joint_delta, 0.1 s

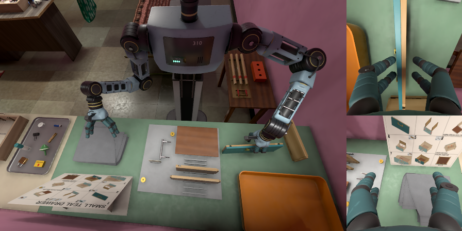R joints -5 2 40 133 31 -97 60, 411 -400 260, 64 5 -77, 9 -100 0, 112, tips 19 -66 131, 19 66 131, -19 66 131, -19 -66 131. L joints 17 75 -46 108 66 -68 37, 373 375 108, 1 0 -100, -99 -10 -1, 33, tips 19 25 131, 19 -25 131, -19 -25 131, -19 25 131. Torso joints 820. Base. Camera 660 11 947, -47 -9 -88, -8 99 -6

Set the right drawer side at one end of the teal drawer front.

R500500501500501500500500t500500500i500500500m500500500r500500500 L512535519538533476507499t500500500i500500500m500500500r500501500 B500500500
